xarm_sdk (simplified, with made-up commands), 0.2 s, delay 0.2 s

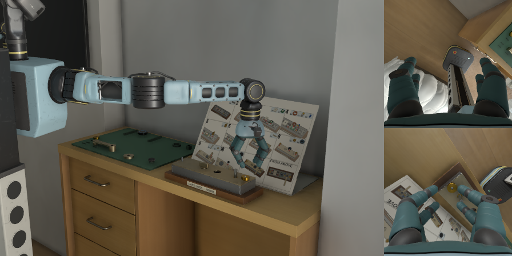R 239 -739 115, -3 -2 -100, -61 79 0, 35, tips 19 -26 131, 19 25 131, -19 25 131, -19 -26 131. L 299 300 257, 0 0 -100, 39 -92 0, 112, tips 19 66 131, 19 -66 131, -19 -66 131, -19 66 131. Base. Camera -1067 -1218 613, 85 44 -27, 46 -89 0
right.set_servo_cartesian([239.0, -738.8, 115.1, 180.0, -2.3, -142.5])
right.set_gripper_position(264)
right.move_thumb(18.7, -25.5, 130.9)
right.move_index(18.6, 25.3, 131.1)
right.move_middle(-18.6, 25.2, 131.1)
right.move_ring(-18.6, -25.5, 131.1)
left.set_servo_cartesian([298.9, 300.1, 256.8, -179.9, -0.1, 22.8])
left.set_gripper_position(850)
left.move_thumb(18.6, 66.1, 131.0)
left.move_index(18.6, -66.1, 131.0)
left.move_middle(-18.6, -66.1, 131.0)
left.move_ring(-18.6, 66.1, 131.0)
base.move(0.0, 0.0, 0.0)

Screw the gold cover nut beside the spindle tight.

right.set_servo_cartesian([241.0, -740.5, 111.9, 180.2, -2.8, -96.6])
right.move_index(18.6, 25.4, 131.1)
right.move_middle(-18.6, 25.3, 131.1)
right.move_ring(-18.6, -25.6, 131.1)
left.set_servo_cartesian([298.9, 300.1, 256.7, -180.0, -0.2, 22.8])
base.move(0.0, -0.1, 0.0)
